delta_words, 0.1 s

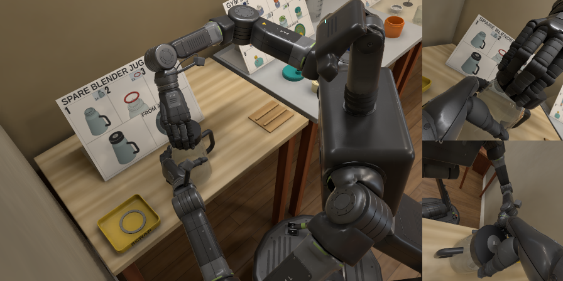R -133 752 704, 0 100 0, 30 0 -95, 94, tips 14 -8 124, 21 103 125, 4 100 125, -12 95 121, -28 95 107. L -140 840 693, 36 36 86, 92 0 -39, 96, tips 15 13 123, 21 -107 124, 4 -105 126, -12 -106 122, -28 -97 106. Base. Camera 940, -6 75 66, 100 8 0

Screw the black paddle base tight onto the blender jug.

R right 1 down 3 near 2 cw 30 close 15t501534503i499481503m500486499r500497501l500500500 L right 1 away 1 tipaway 0 close 7t499465505i500515504m501516501r500506501l500501500 B500500500
